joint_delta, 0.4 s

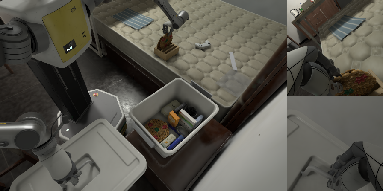R joints 75 110 -98 134 -135 54 -91, 413 -456 350, 0 0 -100, 89 -45 0, 3, tips 17 39 135, 26 57 135, 7 59 135, -11 47 60. L joints 39 81 -81 73 85 -84 161, 359 768 177, -6 2 -100, 92 -38 -6, 3, tips 17 -41 134, 27 -60 136, 7 -61 135, -11 -47 60. Torso joints 621. Base. Camera 689 -494 993, -24 56 -79, 91 41 1

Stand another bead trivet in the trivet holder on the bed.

R500501500501500500500497t499519493i496489495m499492496r500500500 L492463480457500536498497t500485495i498507497m499506498r500500500 B500500500
